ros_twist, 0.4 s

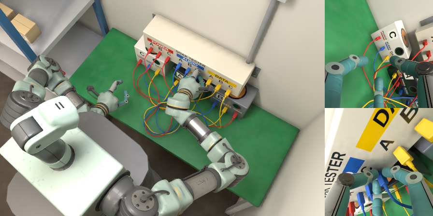R 597 -16 224, 84 23 -49, -48 -12 -87, 12, tips 0 -9 144, 14 7 145, -16 5 145. L 377 230 148, 85 25 -46, 44 13 89, 45, tips 0 30 147, 26 -15 146, -26 -16 146. Base. Camera 60 -323 1372, 27 26 -93, 63 -77 -3

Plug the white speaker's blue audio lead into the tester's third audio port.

right_twist: {linear: {x: -0.047, y: -0.004, z: -0.012}, angular: {x: 0.07, y: -0.42, z: -0.28}}
right_gripper: {position: 0.024}
right_thumb: {thumb_x: 0.000, thumb_y: -0.014, thumb_z: 0.003}
right_index: {index_x: 0.003, index_y: 0.002, index_z: 0.001}
right_middle: {middle_x: 0.002, middle_y: 0.005, middle_z: 0.003}
left_twist: {linear: {x: -0.001, y: 0.000, z: 0.000}, angular: {x: 0.00, y: 0.00, z: 0.00}}
left_gripper: {position: 0.045}
left_thumb: {thumb_x: 0.000, thumb_y: 0.000, thumb_z: 0.000}
left_index: {index_x: 0.000, index_y: 0.000, index_z: 0.000}
left_middle: {middle_x: 0.000, middle_y: 0.000, middle_z: 0.000}
cmd_vel: {linear: {x: 0.000, y: 0.000}, angular: {z: 0.000}}
